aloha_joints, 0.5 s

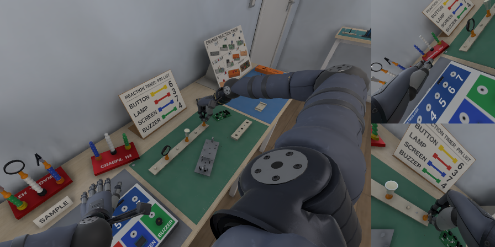R joints 51 94 -78 86 103 -27 -13, 449 -601 54, 0 0 -100, 100 -2 0, 0, tips 13 38 124, 19 52 125, 6 43 71, -10 40 63, -21 39 57. L joints 84 6 -114 116 29 -78 104, 404 -92 51, 9 -4 -99, -92 38 -10, 29, tips 56 -104 74, 26 -143 97, 4 -153 102, -18 -145 98, -40 -123 85. Torso joints 664. Base. Head -50 42. Camera 104 -64 602, 48 -56 -68, -76 -65 0
[1.460, 0.111, -1.988, 2.031, 0.499, -1.354, 1.823, 0.31, 0.056, -0.104, 0.074, 0.026, -0.143, 0.097, 0.004, -0.153, 0.102, -0.018, -0.145, 0.098, -0.040, -0.123, 0.085, 0.888, 1.632, -1.361, 1.508, 1.803, -0.466, -0.235, 0.00, 0.013, 0.038, 0.124, 0.019, 0.052, 0.125, 0.006, 0.043, 0.071, -0.010, 0.040, 0.063, -0.021, 0.039, 0.057, 0.664, 0.000, 0.000, 0.000, -0.867, 0.740]

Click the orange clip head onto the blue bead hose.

[1.460, 0.111, -1.988, 2.031, 0.499, -1.355, 1.824, 0.31, 0.057, -0.104, 0.074, 0.027, -0.143, 0.097, 0.004, -0.153, 0.102, -0.018, -0.145, 0.098, -0.040, -0.123, 0.085, 0.932, 1.591, -1.206, 1.758, 1.261, -0.692, 0.442, 0.00, 0.019, 0.058, 0.116, 0.020, 0.032, 0.116, 0.006, 0.043, 0.066, -0.010, 0.040, 0.058, -0.021, 0.039, 0.053, 0.664, 0.000, 0.000, 0.000, -0.867, 0.740]
